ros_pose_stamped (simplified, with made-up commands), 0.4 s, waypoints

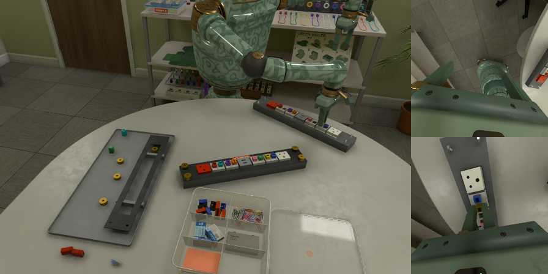R 591 -77 64, 0 0 -100, 3 -100 0, 14. L 434 293 234, 0 0 -100, 0 -100 0, 110. Base. Camera 1010 -1127 763, -57 56 -61, 69 72 1
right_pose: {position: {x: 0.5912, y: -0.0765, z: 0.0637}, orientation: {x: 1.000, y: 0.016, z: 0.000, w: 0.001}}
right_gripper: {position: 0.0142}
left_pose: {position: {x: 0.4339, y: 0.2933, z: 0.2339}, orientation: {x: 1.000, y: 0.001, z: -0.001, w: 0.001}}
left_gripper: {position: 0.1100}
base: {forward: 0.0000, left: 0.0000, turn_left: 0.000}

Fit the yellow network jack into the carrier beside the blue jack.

right_pose: {position: {x: 0.5907, y: -0.0773, z: 0.0472}, orientation: {x: 1.000, y: 0.017, z: -0.001, w: 0.001}}
right_gripper: {position: 0.0071}
left_pose: {position: {x: 0.4346, y: 0.2932, z: 0.2337}, orientation: {x: 1.000, y: 0.001, z: 0.000, w: 0.000}}
base: {forward: 0.0004, left: 0.0003, turn_left: 0.000}
